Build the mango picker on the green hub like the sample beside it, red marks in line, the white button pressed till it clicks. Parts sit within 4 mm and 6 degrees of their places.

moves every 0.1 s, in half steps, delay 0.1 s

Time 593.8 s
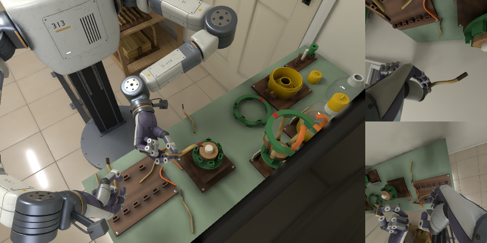C557 R463651302539536585507591459014t517527606i518567608m507543574r490540566l479539559e374640308 L496645318574468441533440573000t515459623i523446625m506447625r490457556l478458551e528624413

L531498498477478525500
L532498500475478525500
L532500500475478525500
L534500498475476525500
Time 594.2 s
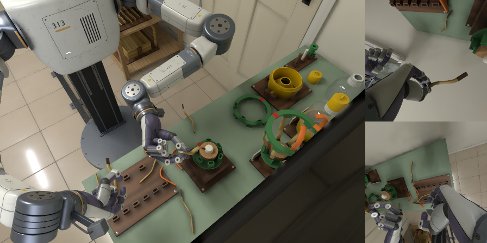C557 R463651302539536585507591459014t517527606i518567608m507543574r490540566l479539559e374640308 L502645319585473455531457585000t515459623i523446625m506447625r490457556l478458551e527630412

L534500498477476523500
L534500498477476521500
L534500498477474521500e486520486
L537500497477472521500e486516484
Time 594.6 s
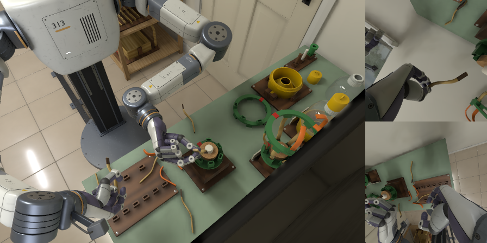C557 R463651302539536585507591459014t517527606i518567608m507543574r490540566l479539559e374640308 L509645319595482474521476595000t515459623i523446625m506447625r490457556l478458551e525636411

L537500497479472522500e486512484
L540498499479472520500e484512484
L536500499480474516500e484514486
L533506498482476512500
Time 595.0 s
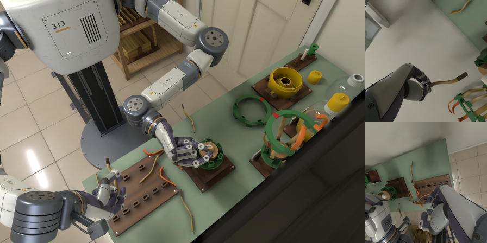C557 R463651302539536585507591459014t517527606i518567608m507543574r490540566l479539559e374640308 L518645319600495497503494600000t515459623i523446625m506447625r490457556l478458551e521639408

L522514499489482509500
L514520500493490507500
L508518501496496503500
L504516501t508451463i493530481
